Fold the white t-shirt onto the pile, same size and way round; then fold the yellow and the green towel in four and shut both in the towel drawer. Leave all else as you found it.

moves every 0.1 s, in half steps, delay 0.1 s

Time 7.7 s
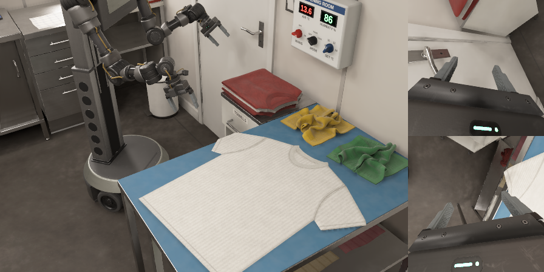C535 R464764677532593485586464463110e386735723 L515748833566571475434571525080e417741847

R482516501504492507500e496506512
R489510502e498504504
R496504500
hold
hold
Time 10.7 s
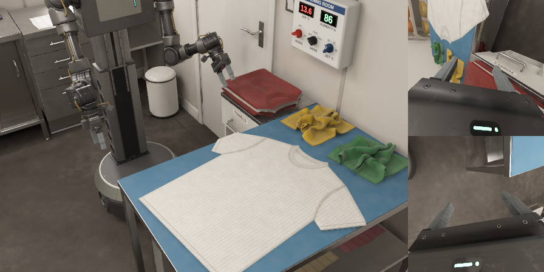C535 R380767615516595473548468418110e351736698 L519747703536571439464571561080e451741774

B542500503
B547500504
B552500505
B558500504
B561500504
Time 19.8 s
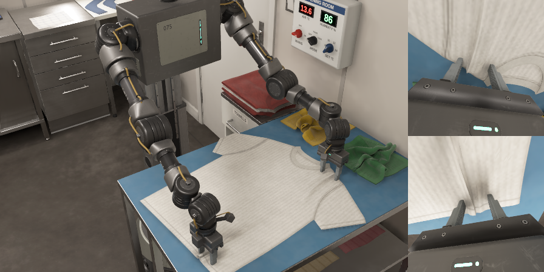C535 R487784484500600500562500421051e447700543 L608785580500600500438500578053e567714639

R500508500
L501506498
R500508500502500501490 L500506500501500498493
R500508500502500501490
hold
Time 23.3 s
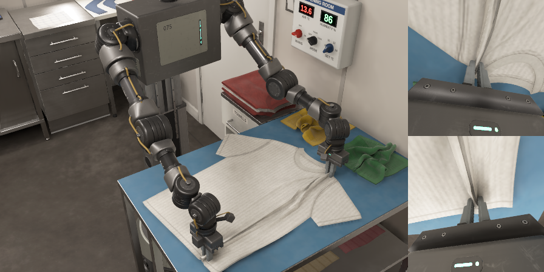C535 R487784484500600500562500421007e447699542 L608784580500600500438500578007e566714639

R499508502500500500490
L502506501
hold
hold
hold
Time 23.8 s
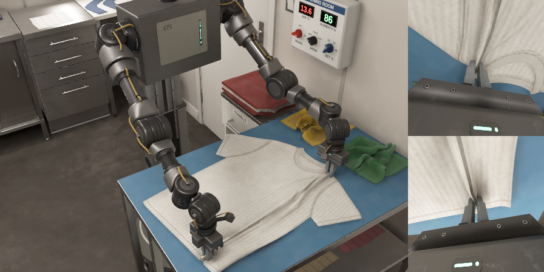C535 R487784484501600500562499421005e447700543 L608784580500600500438500578007e566715640

hold
L500508500
hold
hold
L500506500
hold
hold
L500508500
hold
hold
hold
L502506501
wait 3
L500508500
hold
hold
L500506500
hold
hold
L500508500
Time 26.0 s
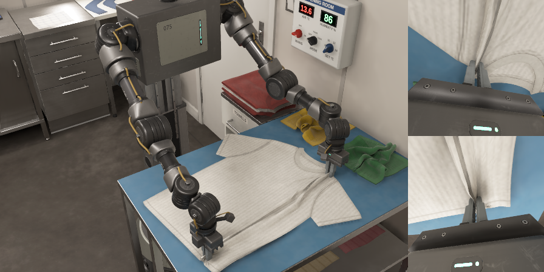C535 R487784484501600500562499421005e447700543 L608784580500600500438500578007e566715640

hold
R500506500
L502506501
R499508502
hold
L500508500
hold
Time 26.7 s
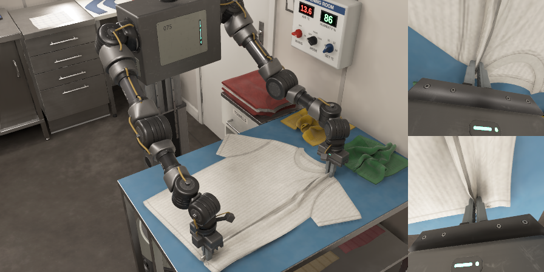C535 R487784484501600500562499421005e447700543 L608784580500600500438500578007e566715640

L500506500
hold
hold
hold
L500508500
hold
hold
L502506501
hold
hold
L500508500
hold
L500506500
hold
hold
hold
L500508500
hold
hold
L502506501
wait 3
R499506502 L500504500
R499502502501498503500 L500500500
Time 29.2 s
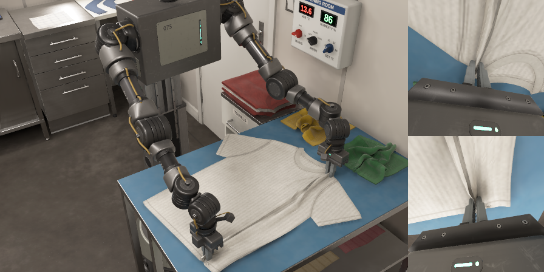C535 R487784484501600500562499421005e447700543 L608784580500600500438500578007e566715640

R497498501 L502496501501502498500
R497492501 L502490501501502498495
R497488501 L500486500
R500484500 L498482499
R501482498495500496500 L501482498495500496500
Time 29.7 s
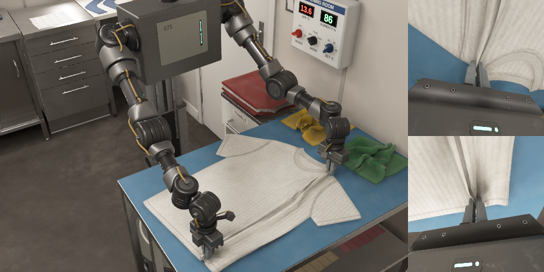C535 R487782484500600500562500422004e445702544 L608782579501600500438500579005e566715640

R501480498491500491500 L502480496488502492500
R501478498487502490500 L502478496487502490500
R500472496487502490500 L502472495487500490500
R500470496487500490500 L502470495487500490500
R502470496487500490500 L502468495487500490500
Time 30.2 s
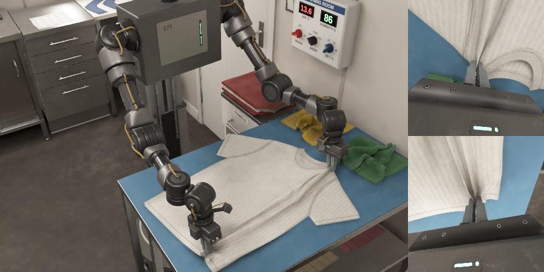C535 R487776483507599491561488422004e440712549 L609776578508599490439512578005e562720643

R502466496487500490500 L503464493485502489500
R501462494485500489500 L503462493485502489500
R501458494485502489500 L503460493487500490500
R500456496487502490500 L503456493487500490500
R500452496487500490500 L504452491487500490500
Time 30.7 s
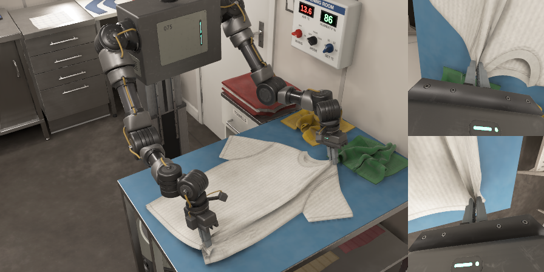C535 R487765482517596477559471424004e436721556 L610765576518596477442529576005e557725646

R500452496487500490500 L504452491487502490500
R502450496487500490500 L504450491487502490500
R500450496487500490500 L503450493487500490500
R499468497 L500468496492500494500
R499488497 L501488498
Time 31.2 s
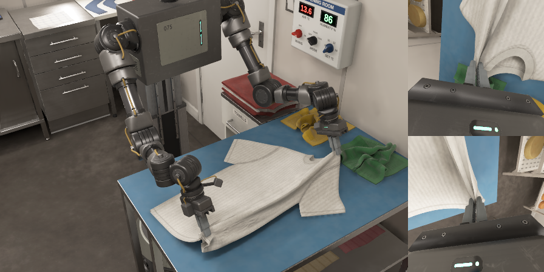C535 R487753481525591467556459428004e437723560 L610753574525591467445542573004e553727645

R501498498498502499500
hold
hold
L499498502
hold
